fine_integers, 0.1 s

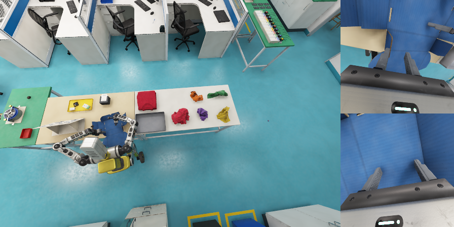R 496 -38 18, 0 42 -91, 100 2 0, 84. L 360 104 94, 2 -35 -94, 3 -94 35, 39. Base. Camera -150 -611 1682, 32 -13 -94, -28 -96 4
49598,-3771,1779,-19633,-20007,-4351,8377,36028,10357,9359,27810,423,178,3858,0,0,0

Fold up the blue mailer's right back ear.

49536,-3756,281,-19842,-19896,-4257,8387,36263,7943,6876,26809,304,54,4009,1,-18,-5
